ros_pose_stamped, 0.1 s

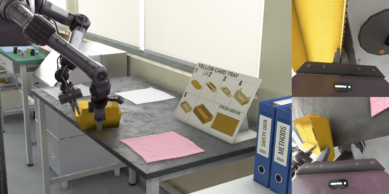R 408 -268 877, -2 56 -83, 2 -83 -56, 70. L 316 17 824, 32 1 -95, -95 -3 -32, 2. Base. Camera 342 -2146 1523, 14 95 -28, 99 -14 0
right_pose: {position: {x: 0.4082, y: -0.2681, z: 0.8767}, orientation: {x: -0.956, y: -0.012, z: 0.008, w: 0.293}}
right_gripper: {position: 0.0701}
left_pose: {position: {x: 0.3156, y: 0.0172, z: 0.8240}, orientation: {x: -0.709, y: 0.687, z: -0.115, w: 0.116}}
left_gripper: {position: 0.0024}
base: {forward: 0.0000, left: 0.0000, turn_left: 0.000}

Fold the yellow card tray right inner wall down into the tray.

right_pose: {position: {x: 0.4080, y: -0.2486, z: 0.8867}, orientation: {x: -0.962, y: -0.012, z: 0.007, w: 0.273}}
right_gripper: {position: 0.0702}
left_pose: {position: {x: 0.3139, y: 0.0187, z: 0.8170}, orientation: {x: -0.709, y: 0.688, z: -0.107, w: 0.112}}
left_gripper: {position: 0.0000}
base: {forward: -0.0001, left: 0.0000, turn_left: 0.000}
